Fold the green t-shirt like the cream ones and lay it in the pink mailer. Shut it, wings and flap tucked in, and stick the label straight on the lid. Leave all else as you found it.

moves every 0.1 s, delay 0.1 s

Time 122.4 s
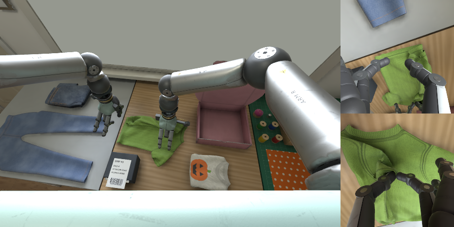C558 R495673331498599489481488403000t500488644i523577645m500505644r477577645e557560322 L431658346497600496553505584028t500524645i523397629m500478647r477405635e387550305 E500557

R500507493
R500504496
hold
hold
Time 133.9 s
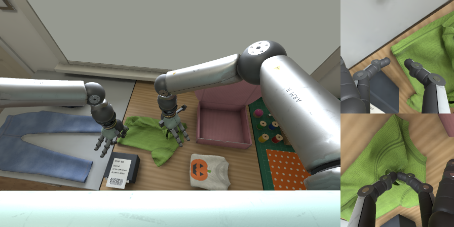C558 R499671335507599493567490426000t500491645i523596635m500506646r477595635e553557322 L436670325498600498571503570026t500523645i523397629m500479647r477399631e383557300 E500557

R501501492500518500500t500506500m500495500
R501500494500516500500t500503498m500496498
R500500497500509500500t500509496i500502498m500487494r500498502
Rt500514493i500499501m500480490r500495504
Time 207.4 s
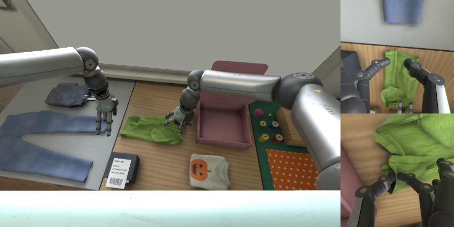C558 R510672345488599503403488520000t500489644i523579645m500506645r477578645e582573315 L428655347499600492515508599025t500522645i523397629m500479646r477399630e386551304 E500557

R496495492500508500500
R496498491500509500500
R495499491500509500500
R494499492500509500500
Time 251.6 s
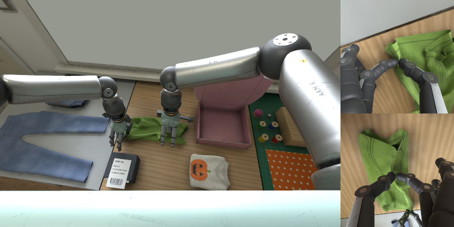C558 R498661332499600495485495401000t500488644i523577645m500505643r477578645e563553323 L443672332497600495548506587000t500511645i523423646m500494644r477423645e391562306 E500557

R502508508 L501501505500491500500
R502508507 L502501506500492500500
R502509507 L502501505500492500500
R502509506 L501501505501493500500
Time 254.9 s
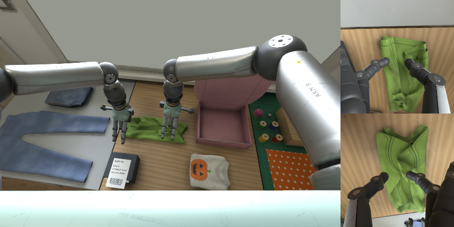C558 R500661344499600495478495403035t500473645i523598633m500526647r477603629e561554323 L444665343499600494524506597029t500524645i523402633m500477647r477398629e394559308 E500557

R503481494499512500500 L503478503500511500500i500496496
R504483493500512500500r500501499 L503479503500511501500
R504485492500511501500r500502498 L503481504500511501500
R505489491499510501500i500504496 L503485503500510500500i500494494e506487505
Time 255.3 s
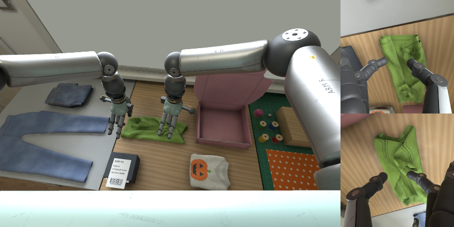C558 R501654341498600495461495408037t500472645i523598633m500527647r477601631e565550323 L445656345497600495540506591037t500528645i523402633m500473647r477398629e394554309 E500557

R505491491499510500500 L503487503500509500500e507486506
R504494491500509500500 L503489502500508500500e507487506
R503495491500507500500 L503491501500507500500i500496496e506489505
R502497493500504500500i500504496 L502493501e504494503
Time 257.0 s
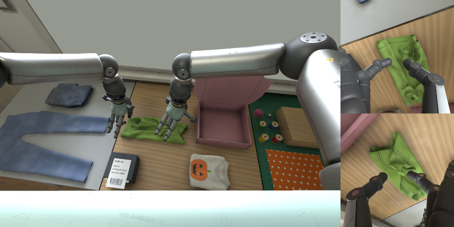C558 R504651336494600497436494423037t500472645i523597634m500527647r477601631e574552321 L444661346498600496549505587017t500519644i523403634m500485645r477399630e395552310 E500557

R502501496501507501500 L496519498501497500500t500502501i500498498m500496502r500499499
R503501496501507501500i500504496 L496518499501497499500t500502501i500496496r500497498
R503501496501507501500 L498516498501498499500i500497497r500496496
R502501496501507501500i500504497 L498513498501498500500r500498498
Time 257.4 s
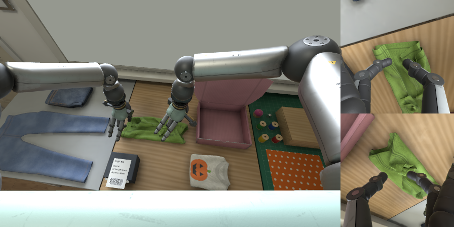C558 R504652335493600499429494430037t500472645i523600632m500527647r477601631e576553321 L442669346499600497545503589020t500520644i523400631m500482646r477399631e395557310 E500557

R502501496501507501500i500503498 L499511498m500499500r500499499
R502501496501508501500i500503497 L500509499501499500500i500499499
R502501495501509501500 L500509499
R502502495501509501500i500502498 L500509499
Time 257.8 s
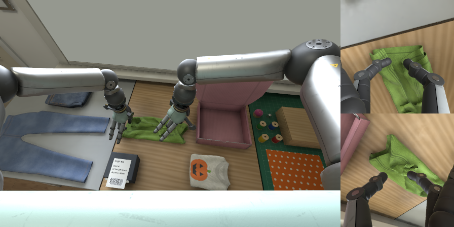C558 R505653334491600501422494437037t500472645i523601630m500527647r477601631e579555320 L442674346499600498544502590022t500521645i523398629m500481646r477398629e395560309 E500557

R502502496501508502500 L500509499
R502502496501508502500 L501508499
R503502495502509501500 L500506499
R502502495502509501500e503502499 L498502499
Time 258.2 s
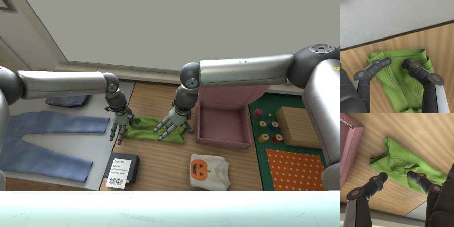C558 R505654332489599504414493449037t500472645i523601631m500527647r477601631e581557319 L441678346499600498544502590022t500521645i523398629m500481646r477398629e396563309 E500557

R502502495501509501500e503502499 L496500499
R502501496501509501500e504502499 L494500500
R502501495501509502500 L493500500
R502502495501509502500 L493500500e500498500
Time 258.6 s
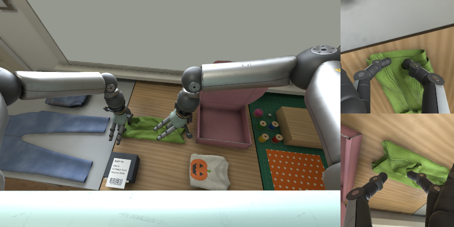C558 R506654330489599508408493461037t500472645i523601631m500527647r477601631e583557319 L440678347499600499544502590022t500521645i523398629m500481646r477398629e396562309 E500557

R502502495501510501500 L493500499t500501501e500497500
R502502495501509501500 L493500500
R501502495502509501500 L494500500
R502501496502509501500 L494500500
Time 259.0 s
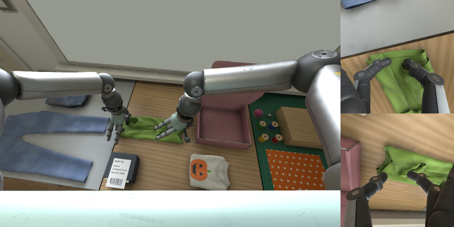C558 R507656329488599511404491475037t500472645i523601631m500527647r477601631e584560318 L437678347499600499544502590022t500521645i523398629m500481646r477398629e394562308 E500557

R502501496501508501500 L496496499
R502502496501508502500 L498488499
R502502496501508502500 L500481500500501500500t500504500m500496500
R502501496501508501500 L501479500499504500500t500507499m500493500
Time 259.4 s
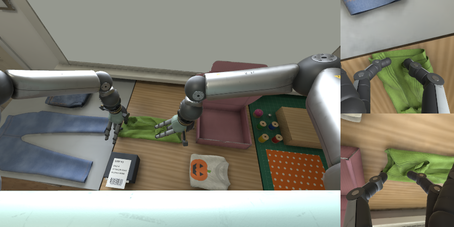C558 R507657327487598515401489487037t500472645i523601631m500527647r477601631e586561317 L436675347499600498544502590023t500522645i523398629m500481646r477398629e393560308 E500557

R502501495501507501500 L502480499499507501500m500493500
R501501495501507501500 L503479500499509501500t500504500
R502501496501507501500 L504479500499510501500t500502500
R502501497501507501500 L506479500499511501500
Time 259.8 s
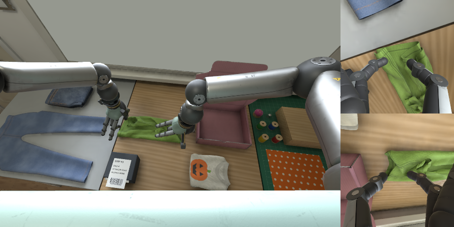C558 R508658326488598517401488498037t500472645i523601631m500527647r477601631e586563317 L436667347498600497553503584036t500528645i523398629m500474646r477398629e392555308 E500557

R502501497501507501500 L508480500498511501500
R501501496501506501500 L510483500498511501500
R501501496501506501500 L510485501499511501500
R501501496501506501500 L510488501499510501500
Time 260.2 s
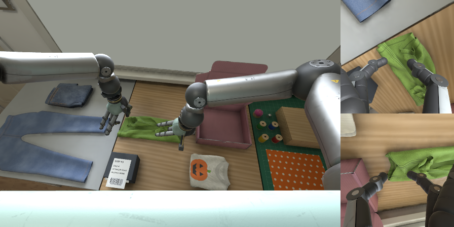C558 R508658325488597520401486507037t500472645i523601631m500527647r477601631e587565316 L439659348496600496567506574037t500528645i523398629m500473646r477398629e394550310 E500557

R501501497501506500500 L510490501499508501500
R502501497501505500500 L509493501499508501500
R502501497501504501500 L507495500499506501500
R501500498
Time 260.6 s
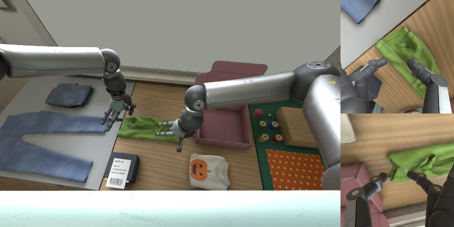C558 R509659324489597522402486516037t500472645i523601631m500527647r477601631e586566316 L443656349494600495576508565037t500528645i523398629m500473646r477398629e398548312 E500557

hold
hold
hold
hold
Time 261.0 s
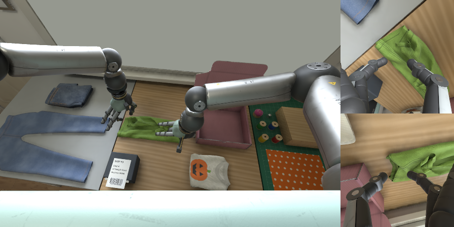C558 R509659324489597522403485517037t500472645i523601631m500527647r477601631e587566316 L444655348494600495576508564037t500528645i523398629m500473646r477398629e399547313 E500557

L501500499
R500504499e499503501 L501504499e503503501
R500513499e499511501 L500512499e503511501
R501519499e499519500 L500519499e502519501
R500521499e500522500 L500522499e502523501
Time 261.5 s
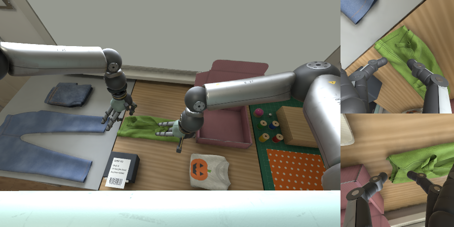C558 R509660324489597522403485517037t500472645i523601631m500527647r477601631e586566316 L444655349494600495576508564037t500528645i523398629m500473646r477398629e399547313 E500557

R500519499e500521500 L500519499e501521501
R500513499e500515500 L500512499e501515500
hold
L501499499
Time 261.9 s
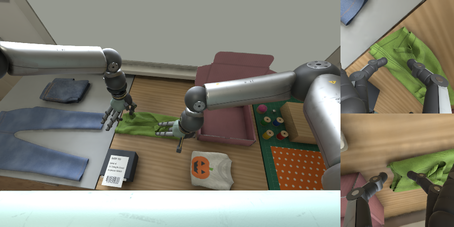C558 R509659324489597522403485517037t500472645i523601631m500527647r477601631e586565316 L444655348494600494576508564037t500528645i523398629m500473646r477398629e399546313 E500557

hold
hold
hold
R501500499 L508497500500503500500
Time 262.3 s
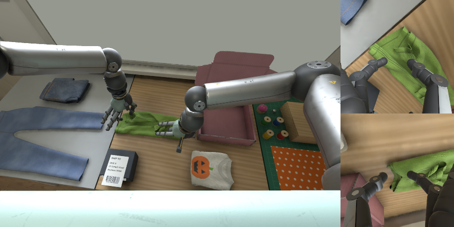C558 R509659324489597522403485517037t500472645i523601631m500527647r477601631e586565316 L444655349494600495576508564037t500528645i523398629m500473646r477398629e399546313 E500557

R501500499 L516494501499506500500
L520493502498507499500
L521494502498507499500
R501500500 L521494502499508500500
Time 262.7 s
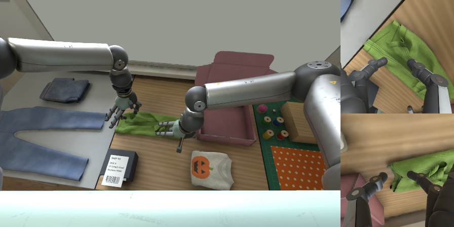C558 R509659324489597522403485517037t500472645i523601631m500527647r477601631e586566316 L450653349494600493581509558037t500528645i523398629m500473646r477398629e403546315 E500557

L522494502499508500500
R501500499501499501500 L524494501498508499500
L525494501498509499500
R501500499 L526495501498510499500
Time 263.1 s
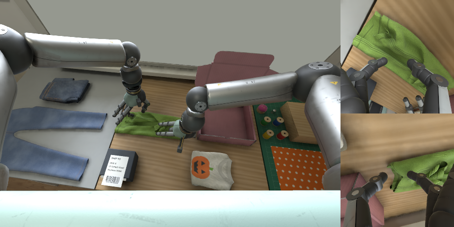C558 R509660324488597523403484516037t500472645i523601631m500527647r477601631e587566316 L460651351494599491588509547037t500528645i523398629m500473646r477398629e412545318 E500557

L526495501498510499500
R501500500 L528496500497510499500
R501500500 L529497500498510500500
R501501499501499501500 L531499499498511500500
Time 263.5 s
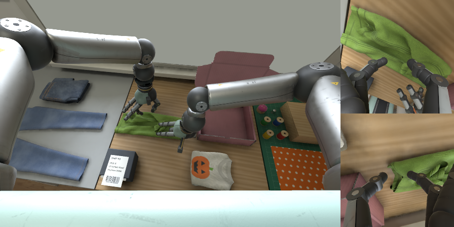C558 R509660324488597523403484516037t500472645i523601631m500527647r477601631e588566315 L472649351494599489594510533037t500528645i523398629m500473646r477398629e422544321 E500557

L531499498498510499500
R501500500 L531500497498509499500
L532501497498510500500
R500500500 L532502497498510500500
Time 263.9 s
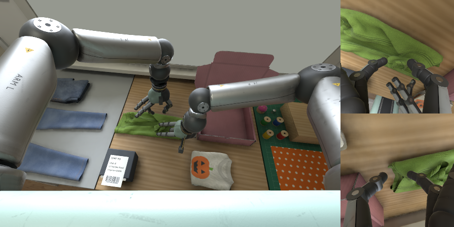C558 R509660324487596524403483514037t500472645i523601631m500527647r477601631e589566315 L484649351493599487598510519037t500528645i523398629m500473646r477398629e435545323 E500557

R500500499500500501500 L532503497498509500500
R501500499 L530503497499508500500
R501500499501499500500 L528503497499508499500
R500500499501499500500 L524503497499508499500
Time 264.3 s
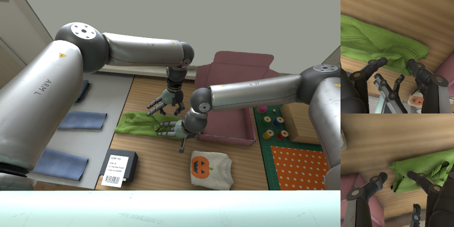C558 R510661325486596524403482514037t500472645i523601631m500527647r477601631e590567314 L499651350490598485599511504037t500528645i523398629m500473646r477398629e451547322 E500557

R499500499 L521504496499508500500
R499500500 L518505496499506500500
R500500500 L516507496499504500500
R500500499500500501500 L513510496
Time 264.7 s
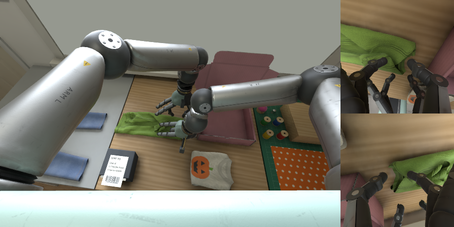C558 R510661325485596524403482514037t500472645i523601631m500527647r477601631e590567314 L508653350489598484599510493037t500528645i523398629m500473646r477398629e464549319 E500557

L512513495
R500500499 L510516495
R500500500501499500500 L508516495
L504510496
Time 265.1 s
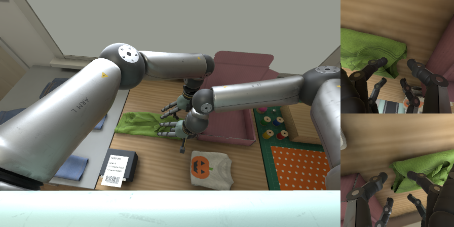C558 R510661325484596524403481513037t500472645i523601631m500527647r477601631e591567314 L513660348488598484599510492037t500528645i523398629m500473646r477398629e471554316 E500557

R499499499500500500500
hold
hold
hold
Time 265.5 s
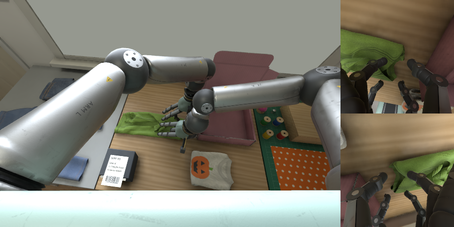C558 R510661325484596524403481513037t500472645i523601631m500527647r477601631e591567313 L515662348488598484599510492037t500528645i523398629m500473646r477398629e473557315 E500557

hold
R498499499 L498499498
L497499498
hold
hold
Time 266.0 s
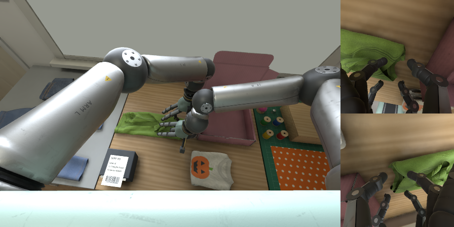C558 R510661325484596524403481513037t500472645i523601631m500527647r477601631e591567313 L514662348488598484599510492037t500528645i523398629m500473646r477398629e473556316 E500557

R499500499
hold
R499501499 L499500499
R499503499 L498503499
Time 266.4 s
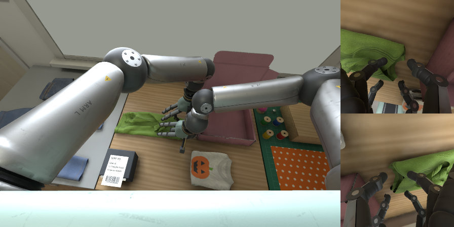C558 R510661325484596524403481513037t500472645i523601631m500527647r477601631e591567313 L514662348488598484599510492037t500528645i523398629m500473646r477398629e473556316 E500557

R499505499 L498506499
R499507499 L499507500
R500508500 L499507501
R500508500 L499508501
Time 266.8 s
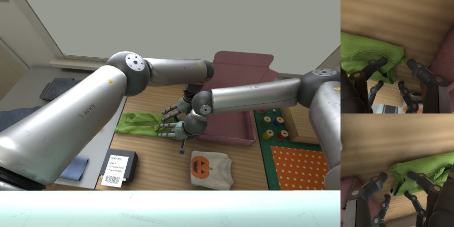C558 R510664325484596524403481513037t500472645i523601631m500527647r477601631e591569313 L514665348488598484599510492037t500528645i523398629m500473646r477398629e474558315 E500557

R500507499 L499507500
R499506498 L498506499
R499505499 L498505500
hold
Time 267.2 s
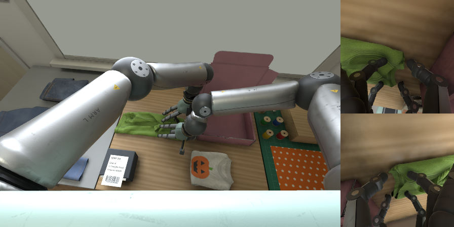C558 R510667326485596525403481513037t500473645i523601631m500527647r477601631e591571313 L514667349489598484599510492036t500527644i523398629m500473646r477398629e476561314 E500557

Rt500498501 L497504500500500500500t500502501
Lt500503501
Lt500504502
R498504499t500500501i500502498m500497499r500502498 Lt500502501m500501500
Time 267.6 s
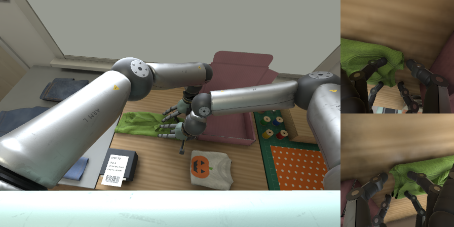C558 R510667326485596525403482513036t500473644i523601631m500527647r477601631e590571314 L514667349490598484599509491036t500527644i523398629m500473646r477398629e475561314 E500557

Rt500503500i500500499m500492498r500500499 L496503500t500498500i500501502m500506499r500501501
R497504499t500508498i500498502m500486496r500498502 Lt500493499i500504504m500513497r500506505
R496504499t500514496i500496503m500480493r500496503 L495503500t500487497i500506505m500521493
R495503499i500494504m500484495r500494504 L494503499i500508506m500517494r500506505
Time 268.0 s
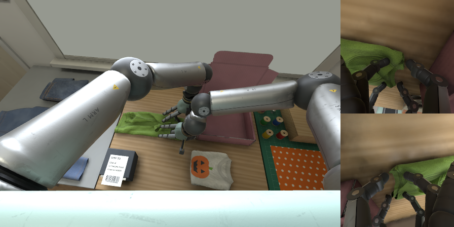C558 R510667326485596524403482513022t500477643i523598633m500517644r477598633e590571314 L514667350490598484599509491025t500524643i523399631m500481645r477401632e475561314 E500557

Rt500511498i500494505m500488496r500494505 L494502498t500486496i500507506m500516494r500506505
R497500499t500509498i500493505m500491497r500493504 Lt500488497i500504503m500512496r500507505
R498499499t500505500i500493504m500497501r500493504 L497500498t500492499i500502501m500507499r500507505
R498499499t500499502i500494504m500505504r500493504 L497499498t500492498i500502501m500507498r500507504
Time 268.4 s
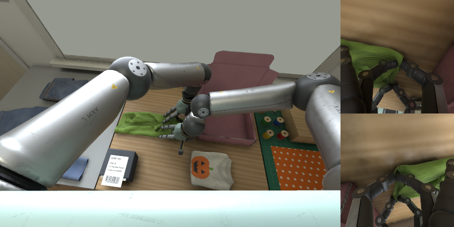C558 R509668325484596524403481513000t500489641i523591639m500503640r477590639e590572313 L513668349489598484599509492000t500513641i523409639m500495640r477408638e474561314 E500557

R498499499t500497503i500496503m500507505r500493504 L496500498t500493499i500503502m500507499r500507504
R497499500t500499502i500497502m500504503r500496502 Lt500491498i500505503m500509497r500506504
R497500500i500501499m500501501 Lr500506503
Rt500504500i500504497m500494498 L496501498t500488495i500503501m500513494r500504502
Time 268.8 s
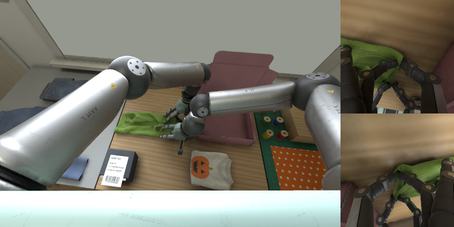C558 R508668326484596524403481513003t500487643i523585642m500508644r477583643e589572313 L513668349489598484599510492000t500513643i523413641m500495642r477415642e474561315 E500557

R498501499t500506499i500501499m500492497r500498501 Lt500488495i500502501r500502501
R497501499t500509497i500497501m500487494 L495501499t500487495i500503501m500514493r500503501
R497501499t500510496i500495503m500485493r500497502 Li500504502m500515493
Rt500512495i500495503m500483491r500497502 L495501499i500504502
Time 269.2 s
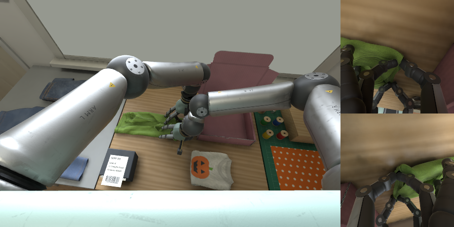C558 R507668326484596524403481513000t500491642i523585642m500504643r477581643e589572313 L512668349489598484599509492000t500512643i523417643m500494642r477420644e473561315 E500557

R498501500i500495503 Li500504502r500502501
R498501500i500497501r500498501
Rm500483491 Lt500487494
Ri500499500
Ri500498501r500499500
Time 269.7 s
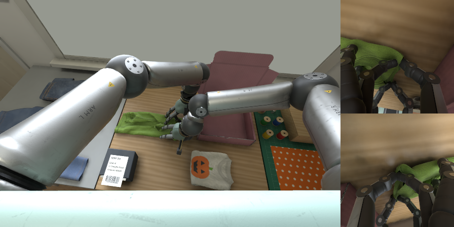C558 R507668326484596524403481513000t500492642i523579645m500504643r477578645e588572314 L512668349489598484599509492000t500512643i523422645m500494643r477422645e472561315 E500557

Rt500512495 Li500501500
hold
Li500501500
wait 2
R497496499m500482490 L495497499
R496491499 L494492499
R495487500t500510496i500499500m500485493 L494487499
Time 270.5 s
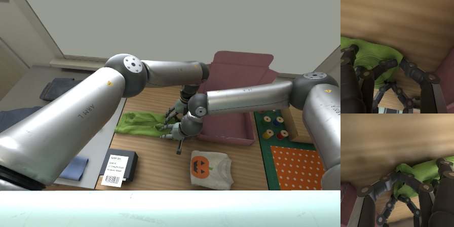C558 R506667326484596524403481513000t500492643i523578645m500504644r477578645e588572313 L511667349489598484599510492000t500512643i523422645m500494643r477423645e472560315 E500557

R495485500t500505498m500492497r500499500 L495485498t500492497m500509497
R495484500t500504498m500493497 L495483499t500496499i500501501m500503500
R495484499t500507497m500490495r500501500e495490505 L495484499
R496486499t500500501i500526484m500502502r500526484e495489505 L495486500t500495498m500504499
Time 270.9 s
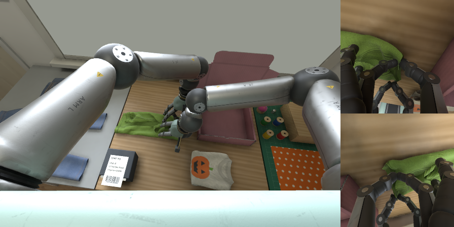C558 R505661326484596524403481513000t500491643i523577645m500505644r477577645e587569315 L509661349489598484599510492001t500512644i523423645m500494643r477423645e468555318 E500557

R497489500t500501501m500500502 L496489499t500494498
R498493500t500502501m500499502 L498493499i500499499
Rt500502500m500499500
Rt500506497i500499500m500490495r500501499 L499499499m500505498
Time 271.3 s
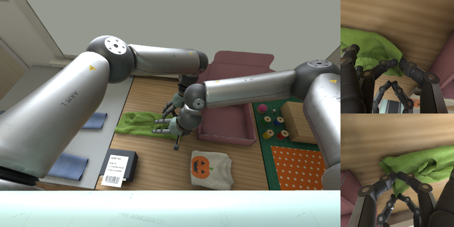C558 R504657326484596524403481513000t500491645i523601630m500506647r477601630e585565316 L508657349489598484599510492000t500512644i523423646m500494644r477423645e465552319 E500557

Rt500504498i500494505m500493497r500494505
Rt500503499i500494505m500495498
Rt500503499i500494505r500494505
Rt500502499m500497498r500497502
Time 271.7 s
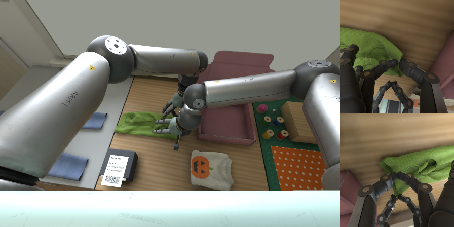C558 R504657326484596524403481513000t500491645i523597634m500506646r477597634e585565316 L508657349489598484599510492000t500512644i523422645m500494644r477423645e465552319 E500557

R500500499500501499500t500494500i500501499m500506500r500501499
R501501499t500482501i500506495m500519501r500506495
R502502499500501498500t500480500i500508493m500523500r500507494
R502502499499501498500t500482500m500518500
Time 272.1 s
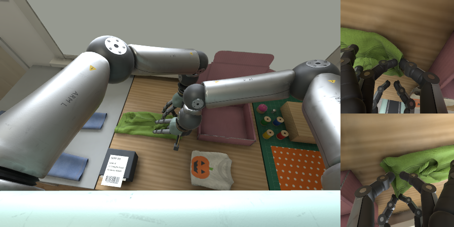C558 R505657326486596524403482514016t500482645i523598633m500516647r477599633e585565316 L508657349489598484599510492000t500512644i523422645m500494644r477423645e466552319 E500557

R501502499499501498500
R501502499500502498500
R502502499500502498500r500501499
R503502499499502498500
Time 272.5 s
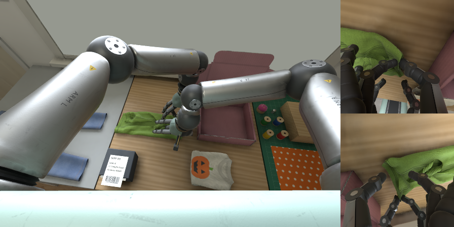C558 R506658326489596524403485516043t500469645i523602629m500529646r477602629e583565317 L508657349489598484599510492000t500512644i523422645m500494644r477423645e466552319 E500557

R502503499499502498500
R502502499500501498500
R502502499500501498500
R501502499500501498500
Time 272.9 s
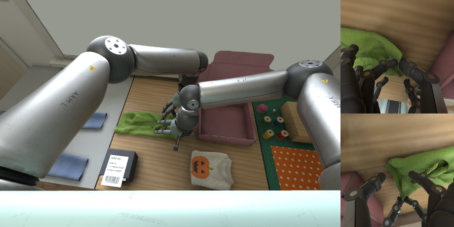C558 R507660326492597523403488519043t500468645i523602629m500530646r477603629e582566317 L508657349489598484599510492000t500512644i523422645m500494644r477423645e466552319 E500557

R501501498499501498500e494495503
R501502499e494492503
R500503500500501499500e494493503
R500505499e496499501
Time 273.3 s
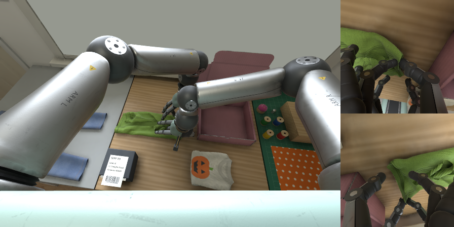C558 R508661326495597522403490520043t500468645i523602629m500530646r477603629e580564318 L508657349489598484599510492000t500512644i523422645m500494644r477423645e466552319 E500557

R500508499e500502500
R501509499
R501509500
R501508500
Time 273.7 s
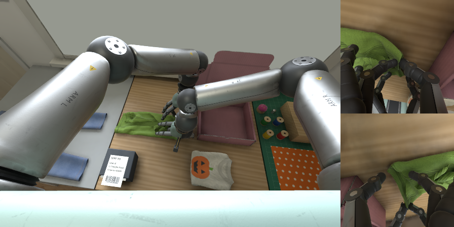C558 R508665326495597522403491520043t500468645i523602629m500530646r477603629e579564318 L508657349489598484599510492000t500512644i523422645m500494644r477423645e466552319 E500557

R501507499
R500505499
hold
L499499499
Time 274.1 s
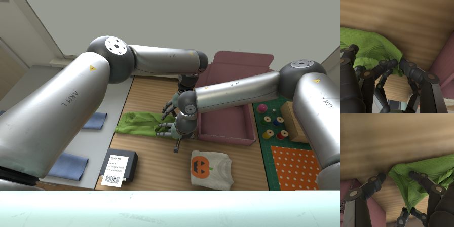C558 R509667326496597522403491520043t500469645i523602629m500530646r477603629e579566318 L508657350489598484599510492000t500512644i523422645m500494644r477423645e466552319 E500557

hold
hold
R499503499t500502500m500498500
R498503499500500500500t500503500i500499501m500495499r500499501
R497503499t500508499i500497503m500487497r500496504
